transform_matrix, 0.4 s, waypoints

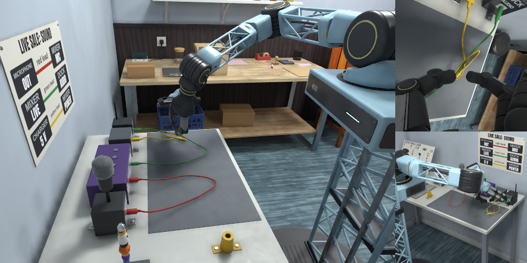R 599 -269 84, 27 -27 -92, 35 -87 36, 17, tips 0 -21 158, 30 123 159, 0 19 160, -30 125 157. Base. Camera 544 669 572, -4 -88 -48, -100 2 3
matrix: 0.895 0.352 0.274 0.599 0.422 -0.866 -0.268 -0.269 0.143 0.355 -0.924 0.084; gripper: 0.017; thumb: 0.000 -0.021 0.158; index: 0.030 0.123 0.159; middle: 0.000 0.019 0.160; ring: -0.030 0.125 0.157
base: 0.000 0.000 0.000

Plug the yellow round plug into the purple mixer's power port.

matrix: 0.994 -0.075 0.076 0.588 -0.062 -0.984 -0.165 -0.292 0.088 0.159 -0.983 0.057; thumb: 0.000 -0.022 0.158; index: 0.030 0.125 0.157; ring: -0.030 0.124 0.157
